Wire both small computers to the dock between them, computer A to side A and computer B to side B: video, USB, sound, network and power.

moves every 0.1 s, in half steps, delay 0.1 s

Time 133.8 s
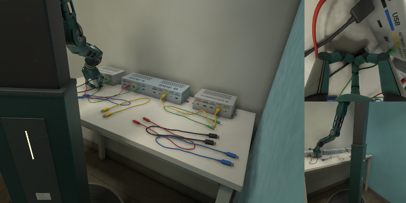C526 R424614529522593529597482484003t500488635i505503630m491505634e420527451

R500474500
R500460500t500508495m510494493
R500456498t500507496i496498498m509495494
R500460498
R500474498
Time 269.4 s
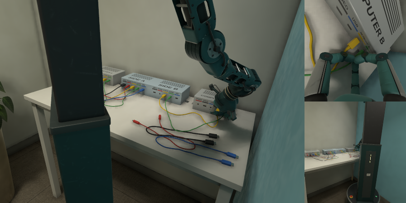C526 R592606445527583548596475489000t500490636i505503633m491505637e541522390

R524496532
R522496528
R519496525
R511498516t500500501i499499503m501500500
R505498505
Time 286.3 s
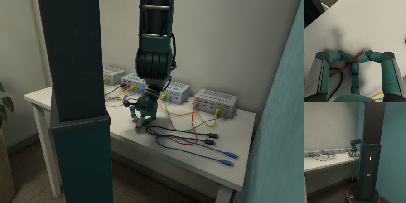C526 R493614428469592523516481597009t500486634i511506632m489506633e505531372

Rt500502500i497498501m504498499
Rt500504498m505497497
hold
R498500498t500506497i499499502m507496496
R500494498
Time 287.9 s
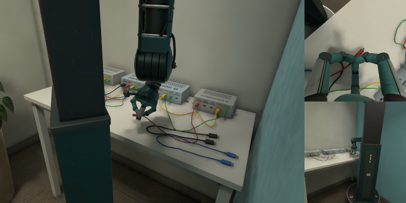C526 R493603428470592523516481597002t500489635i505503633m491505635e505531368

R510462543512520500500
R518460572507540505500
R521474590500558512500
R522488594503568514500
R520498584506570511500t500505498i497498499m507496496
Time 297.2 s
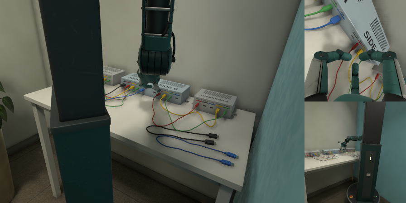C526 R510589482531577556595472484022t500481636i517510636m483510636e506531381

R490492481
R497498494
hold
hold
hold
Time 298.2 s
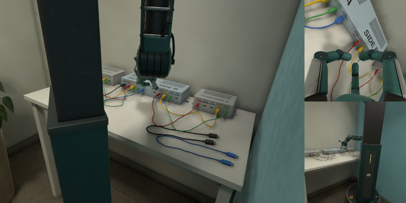C526 R506586477531577555595473484022t500481636i517510636m483510636e503531376

hold
hold
hold
hold
hold
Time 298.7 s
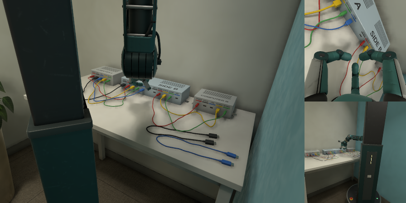C526 R499585474532577556595472484022t500481636i517510636m483510636e498531374

hold
hold
hold
hold
hold
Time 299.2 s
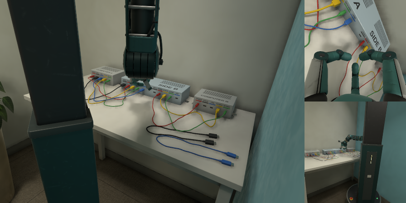C526 R499585474532577556595472484022t500481636i517510636m483510636e498531374

hold
R519504480500502500500
R541508458498508500500
R565514437494520503500
R580514428493532503500
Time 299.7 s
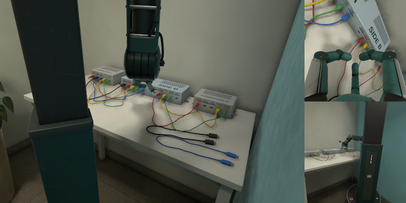C526 R504587470533577554595473482022t500481636i517510636m483510636e498531370

R587514422491542506500
R587512422489548508500
R587512424489552508500
R587512424490556510500
R589514422490558512500
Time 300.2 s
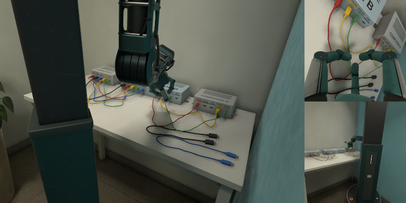C526 R526590450543584534584476452022t500481636i517510636m483510636e495531360

R589514422490558512500
R589512422492558512500
R591512424494556513500
R591516424496552513500
R587522424496546511500
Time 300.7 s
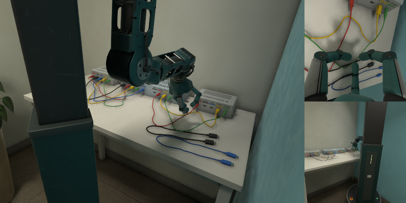C526 R548594429542590506553480418022t500481636i517510636m483510636e491531361

R575530433498536509500
R563532447499528506500
R546530463498516502500
R530524476
R512514490
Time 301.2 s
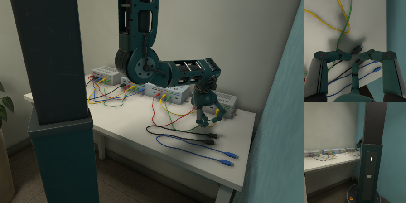C526 R566601413535594493528483406022t500481636i517510636m483510636e495531368

R504504497
hold
R500500500
R500504500
R498522498
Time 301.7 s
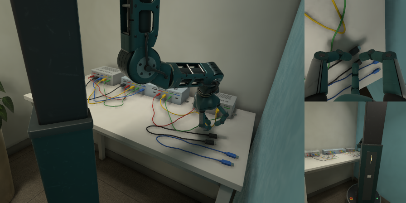C526 R567603412535593493528482406022t500481636i517510636m483510636e496531368

R498540498
R498546498
R500542498
R500530498
R500518500t500502500i498499500m502499500
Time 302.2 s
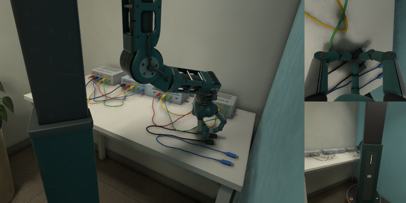C526 R567611411535593492528482406022t500481636i517510636m483510636e497531369

R500510500t500504500i496498500m504498500
Rt500499500i499500500m501500500
Rt500502498i496498498m504498497
Rt500506496i491495495m508495494
Rt500510494i487492491m513493491
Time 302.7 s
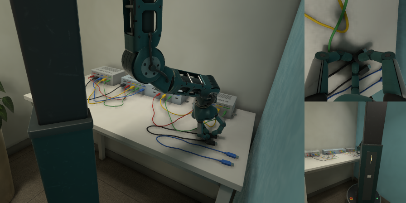C526 R567614411536593493528482406017t500483636i515509635m486508636e498531370

Rt500509495i489494493
R500502500t500506497i495497498m508496495
Rt500504499i502501503m504497498
R500500500t500503500i502501504m504498499
R500496500t500504498i500500502m506497497
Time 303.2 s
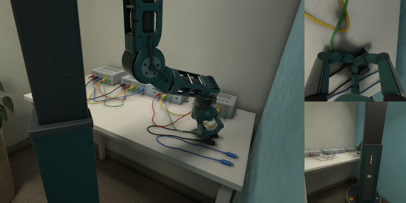C526 R567614411535593493528482406003t500488634i505503629m490506633e498531370

R500490500t500506497i497499500m508496496
R500484500
R500470500t500506497i496498499m508495495
R500458500t500506496
R500456500m509495494
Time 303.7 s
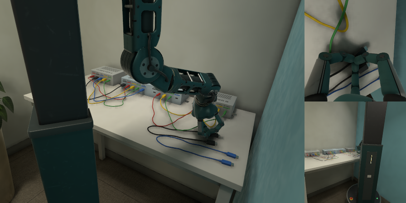C526 R567611411535593492528482406002t500489635i505503632m491505635e497531369

R500466498t500507496i496497498
R500482498
hold
Ri495497497m510494493
hold
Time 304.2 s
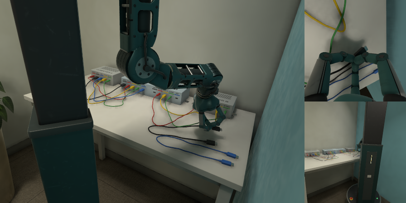C526 R567604411535593492528482406001t500490636i505503633m491505636e495531368

hold
Rt500508495
hold
Ri494497496
hold
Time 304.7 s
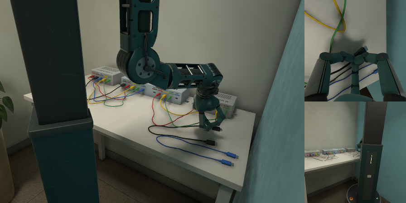C526 R567604411535593492528482406001t500490636i505503633m491505637e495531368

hold
hold
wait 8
R491480504
R477458508500498500500
R456444514500490500500
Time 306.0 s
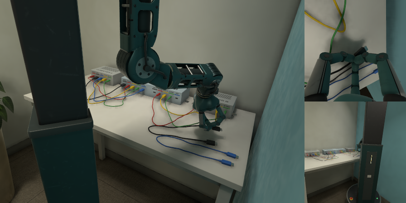C526 R566602411535593492528482406001t500490636i505503633m491505637e494531368

R441444519500482498500
R428450528500478498500t500508494i493496495m511494491
R423458535500476498500t500509493i492495494m512493490
R423468543500474498500t500510493i491495493m514492489
R423474547500470498500t500511492m514492488
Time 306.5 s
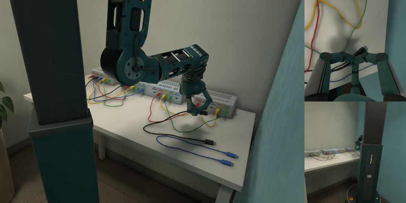C526 R551589418538593498541481411001t500490636i505503633m491505637e487530360

R424480549499470496500
R422484549499468496500i490494492
R420490550500468498500
R420496550500466498500t500510493i491495494m513492489
R421500554502466498500t500511492i490494492m514492488
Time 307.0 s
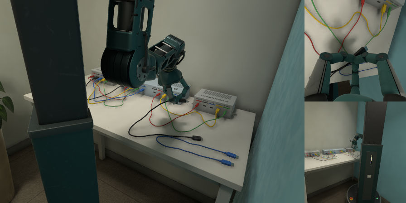C526 R531584430540591507563478425001t500490637i505503633m491505637e490530354

R423502553502466498500
R428508558502466498500
R433514564502464498500
R442518570502466498500
R451522574502466498500
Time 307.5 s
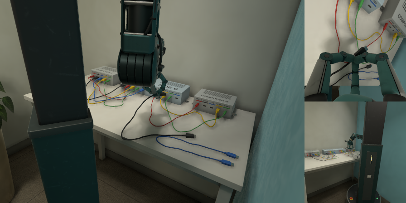C526 R512585446539590520582476448001t500490637i505503634m491505637e497531359

R460528579502468498500
R467532582502468498500
R473534582502470500500
R479538581504472499500
R488544578504474499500
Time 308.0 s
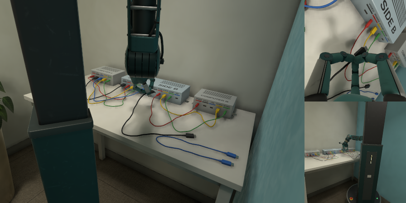C526 R502593466534588531593474473001t500490637i505503634m491505637e498531378

R498548574502476500500
R510546561502482500500
R518540550502486500500
R519528535
R517512525
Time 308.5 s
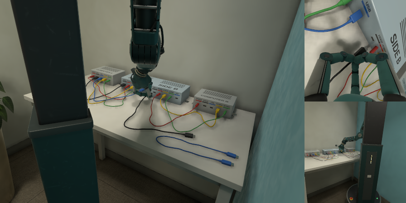C526 R502604484529587539596473490001t500490637i505503634m491505637e499527398

R508504513t500510493i492495494m513493490
R503500504t500508495i494496496m511494492
hold
Rt500509494
Ri493496495
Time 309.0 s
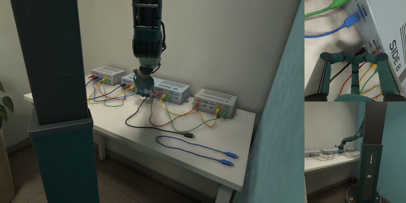C526 R504606488528587540596473491001t500490637i505503634m491505637e500525403

R503498506502500498500
R506498511505500495500
R507498513
R506500511
R506498509502500500500
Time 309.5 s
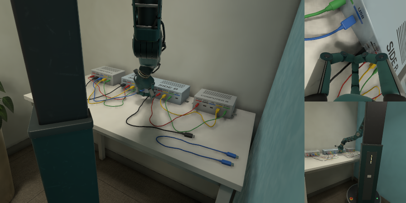C526 R505606490530586542595471490001t500490637i505503634m491505637e500524403

R503500507
R503500507
R506498511
Rm512493490
Rt500510492i491495493m513492489
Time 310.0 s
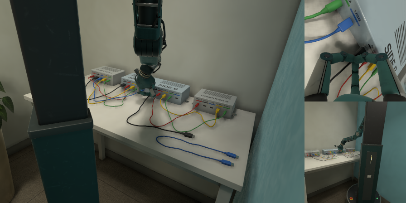C526 R506606491530586542595471490001t500490637i505503634m491505637e501523406

R503500507t500511492i490494492m515492488
Rt500512491i490494491m515491487
R503498507
hold
hold
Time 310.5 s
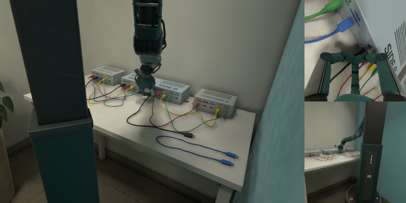C526 R506606491530586542595471490001t500490637i505503634m491505637e501523406

hold
R506498511
R511496516t500516487i485491486m520489481
R512496520t500517487i484491485m521488480
R515494524t500517486m521488479
R516494530i484491485
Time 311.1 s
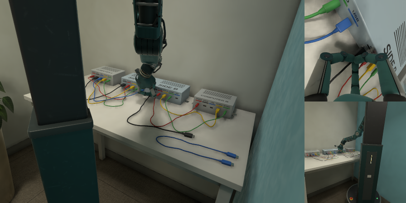C526 R507606492530586541595471490000t500490637i504503634m491505637e501522408

R515496528
R517494527
R517494523
R509496515
R503498504
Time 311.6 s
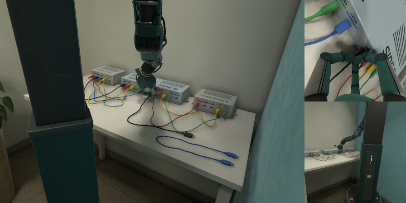C526 R507606493530586541595472491000t500490637i504502633m491505637e502521410

R498498498
R497498494
R497500493
Rt500516487i485492486m520489481
Rt500517486i484491484m521488479
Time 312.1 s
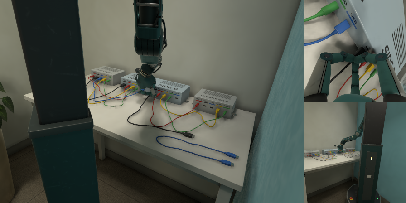C526 R507605493531585543595471490000t500490637i504503634m491505637e501523407

hold
R500500500500500500500
hold
hold
hold
hold
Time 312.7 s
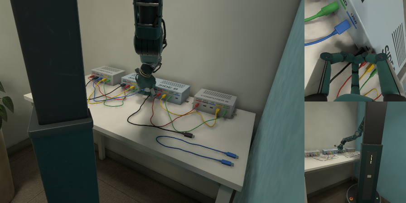C526 R507605493531585543595471490000t500490637i505503634m491505637e501523407

Ri484491485m521488480
Rt500510491i491495492m514492487
Rt500499496i503502499m501499495
Rt500493499i510506502m494503498
Rt500492500i511506503m493504499
Rm493504501
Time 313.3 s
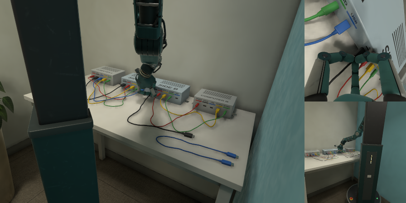C526 R507605493531585543595471490009t500486635i510506634m489506635e501523407

R500500498t500498501m495503502
hold
R499498496
R496496489
R490490479498500500500t500499499i502501500m498501500
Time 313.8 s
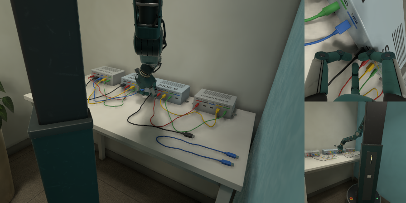C526 R506605492531585543595471490020t500482637i515509636m483510637e501523406

R485472472t500499500i501501500m499500500
R487460466t500499500m501500500
R502462457500502500500
R524470443498512500500
R543480417496532503500
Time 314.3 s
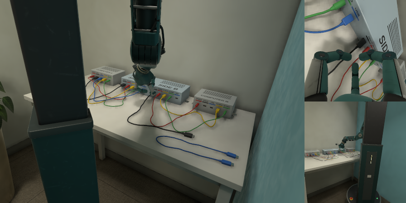C526 R505598483531586542595471489022t500481637i516510636m483510637e499527395

R556488396497550505500
R560496387495564507500
R560498387495570507500
R559500391498574509500
R557500394498576509500
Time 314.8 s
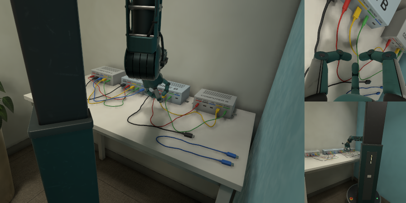C526 R519595456541589520580475445021t500481637i516510636m483510637e498531372

R557500394498576509500
R559502391500574508500
R560506389501572508500
R559512391501566506500
R551520405501552504500
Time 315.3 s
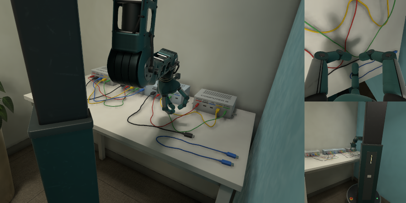C526 R534596427537593494532481407021t500481637i516510636m483510637e492530356

R541528425500536502500
R529530450500520500500
R518526468
hold
R503504495
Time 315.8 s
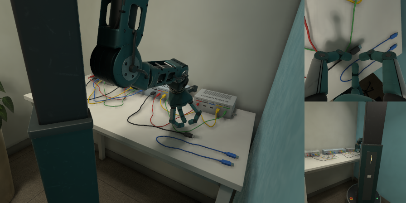C526 R542602411533593486510482402021t500481637i516510636m483510637e484529353

hold
hold
R497516493
R495532485
R495540483500498502500
R496538489
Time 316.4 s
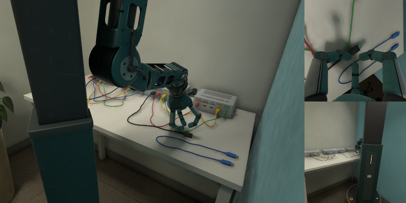C526 R541606410533593486510481402021t500481637i516510636m483510637e483528353

R497532494
R500524498
R500516502
R500512500
R502508502500500500500
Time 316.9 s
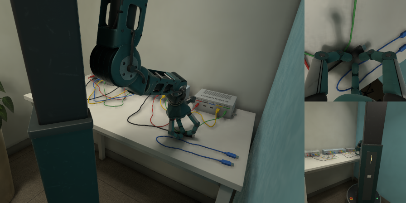C526 R541613409533594487511482402020t500483634i516510636m483510637e484529354

R503506506t500497504
R506506511t500496505
R507506515t500498504i498499500m503498500
R506508511t500497502i498499499m503499498
R505510505t500501500i493496496m508496495
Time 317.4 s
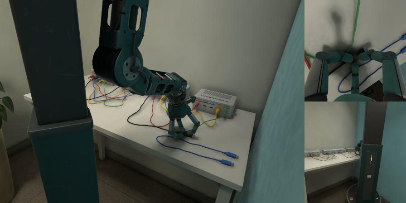C526 R541613411533593487511483402018t500485633i516509636m484509637e485529355

Rt500508495i488493493m512493492
Rt500509495i488493493m512493492
R500504500t500507497i492495496
Rt500508496i495497498m509495494
Rm510494494
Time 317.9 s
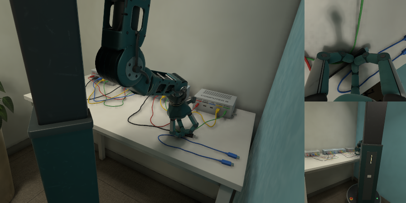C526 R542614411533594487511482402003t500487634i506503630m491505632e486530356

R500500500t500508495i495497498
R500496500t500509495i494497497m511494493
R500490498
R500476498t500508495i495497498m510494494
R500460500t500507496i497498499m509495495
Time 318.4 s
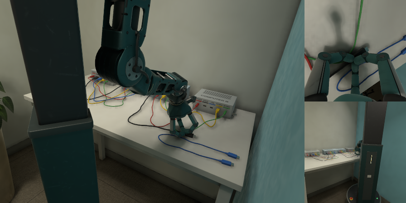C526 R542613411533594487511482402002t500489635i505503631m491505634e486529356

R500454500
R500460500i496498498
R500474498t500507496i495497497m510494493
Rt500508495i493496496m511493492
Ri494497496m510494492
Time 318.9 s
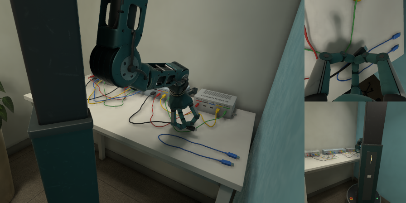C526 R542604411533594487511482402001t500490636i505503633m491505636e484529353

Rt500507495i495497497m510494493
hold
hold
hold
Rt500508495
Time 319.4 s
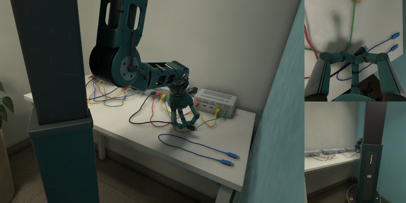C526 R542604411533594487511482402001t500490636i505503633m491505637e484529353

hold
hold
hold
hold
hold
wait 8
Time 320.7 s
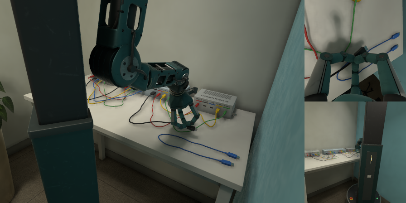C526 R542604411533593487511482402001t500490637i505503634m491505637e484529353

hold
hold
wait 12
R507476505500498500500
R514452512500492498500
R526436521499474496500
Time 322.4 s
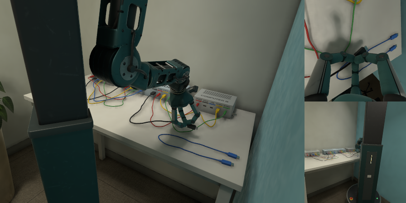C526 R543600412533593487512482402001t500490637i505503634m491505637e484529353

R534436530497456496500
R539452544497446494500
R539474554497442494500t500509494i493496495m512493491
R533494557497442494500t500510493i491495493m513492489
R529504558499442494500t500511492i490494492m515492488
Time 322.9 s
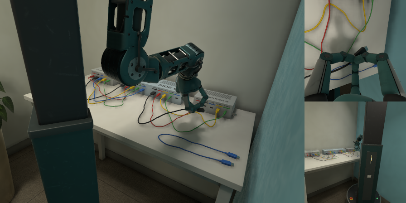C526 R552589422540592501550479416001t500490637i505503634m491505637e488530360

R527512556500442492500
R526518554500442492500
R526526550501442494500
R526534550501442494500
R528546550503442493500
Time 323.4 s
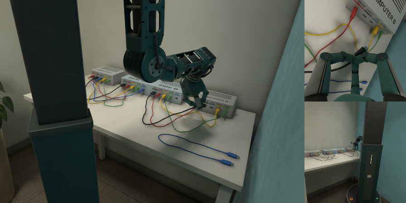C526 R559594437540589522583474451001t500490637i505503634m491505637e499531371

R527552548503444493500
R527548546503452495500
R524538542504462497500
R521524535502480500500
R515512528500492500500
